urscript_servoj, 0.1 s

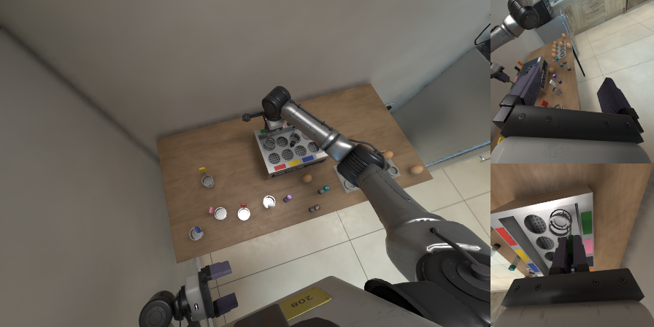R joints 36 28 -41 76 43 -92 121, 561 -266 191, 0 0 -100, 100 -7 0, 8. L joints -45 3 -2 139 81 -92 60, 111 64 311, -8 -98 -18, -82 16 -54, 94. Torso joints 559. Base. Camera 211 -20 901, 32 -12 -94, -36 -93 0
servoj([0.6370, 0.4942, -0.7162, 1.3334, 0.7483, -1.5981, 2.1112]) # right
rq_move(233) # right
servoj([-0.7824, 0.0520, -0.0297, 2.4255, 1.4104, -1.6027, 1.0525]) # left
rq_move(0) # left
set_torso([0.559])
set_base([0.000, 0.000, 0.0000])

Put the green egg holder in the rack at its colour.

servoj([0.6251, 0.4796, -0.7216, 1.2910, 0.7329, -1.5571, 2.0941]) # right
rq_move(255) # right
